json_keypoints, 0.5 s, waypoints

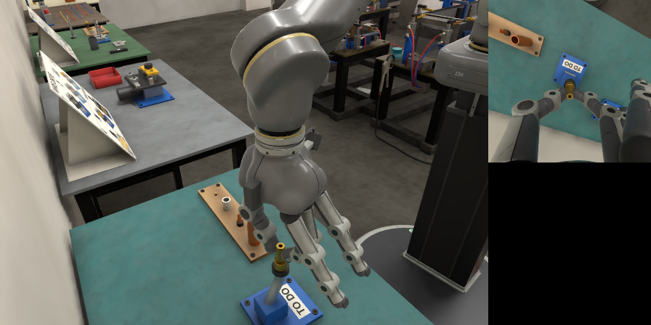R 771 4 162, 0 0 -100, -18 98 0, 7, tips 0 -16 176, 30 113 167, 0 15 178, -30 111 168. Camera 1031 270 561, -50 -66 -55, -77 63 -6
{"arm": {"points": [771.8, 3.8, 282.5, 773.8, -9.8, 162.5, 768.8, 17.1, 162.5], "thumb": [0.0, -16.0, 175.7], "index": [30.3, 113.2, 166.6], "middle": [0.0, 14.7, 177.8], "ring": [-30.3, 111.0, 168.2]}}

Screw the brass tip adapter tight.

{"arm": {"points": [771.1, 3.9, 283.4, 763.3, -2.7, 163.5, 778.5, 10.3, 163.4], "thumb": [0.0, -4.3, 171.0], "index": [30.3, 99.6, 174.4], "middle": [0.0, -3.3, 170.8], "ring": [-30.3, 108.5, 169.6]}}
